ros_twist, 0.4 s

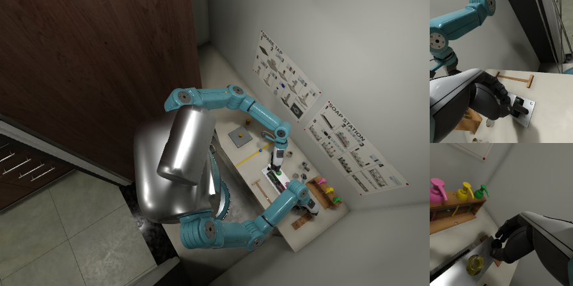R 543 -225 988, 2 -3 -100, 65 -76 4, 25, tips 16 26 125, 24 67 125, 7 66 125. L 444 21 987, 0 -2 -100, 17 99 -3, 24, tips 16 -27 124, 24 -66 125, 6 -67 125. Base. Camera 102 -235 2169, 4 34 -94, 98 -18 -2

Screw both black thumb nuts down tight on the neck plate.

right_twist: {linear: {x: 0.000, y: -0.001, z: -0.001}, angular: {x: 0.00, y: 0.00, z: 1.67}}
right_gripper: {position: 0.025}
right_thumb: {thumb_x: 0.000, thumb_y: 0.000, thumb_z: 0.000}
right_index: {index_x: 0.000, index_y: 0.000, index_z: 0.000}
right_middle: {middle_x: 0.000, middle_y: 0.000, middle_z: 0.000}
left_twist: {linear: {x: -0.003, y: 0.001, z: -0.001}, angular: {x: 0.01, y: 0.01, z: 1.69}}
left_gripper: {position: 0.026}
left_thumb: {thumb_x: -0.003, thumb_y: 0.002, thumb_z: 0.000}
left_index: {index_x: 0.000, index_y: -0.002, index_z: 0.000}
left_middle: {middle_x: 0.000, middle_y: 0.000, middle_z: 0.000}
cmd_vel: {linear: {x: 0.000, y: 0.000}, angular: {z: 0.000}}
